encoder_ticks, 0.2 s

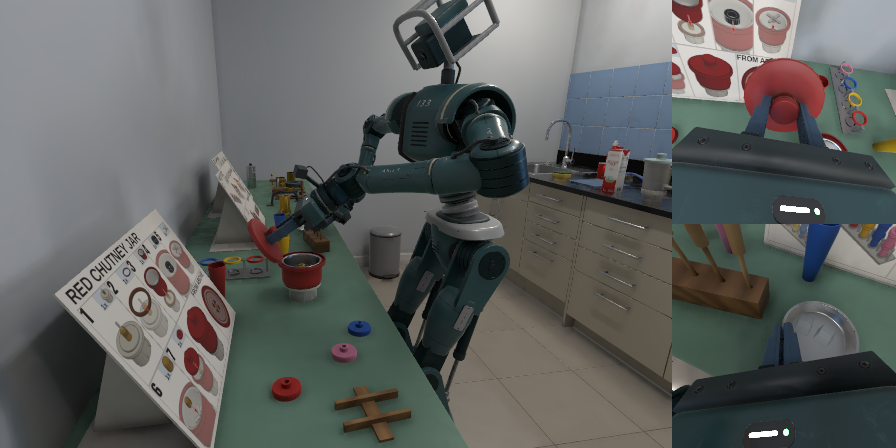R joints 55 85 -122 111 -78 -32 -50, 349 -367 30, 78 29 -55, 49 -84 26, 3. L joints 59 68 -77 119 23 -47 -114, 539 265 203, 81 -13 -57, -15 -99 0, 36. Torso joints 444. Base. Camera 557 1110 463, -18 -95 -27, -98 18 0
2675,3013,658,3309,1162,1684,1474,3,2720,2819,1169,3397,2312,1518,747,36,444,0,0,2048

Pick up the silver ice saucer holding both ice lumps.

2685,3052,672,3376,1265,1667,1292,0,2716,2880,1168,3385,2342,1588,717,22,444,0,0,2048
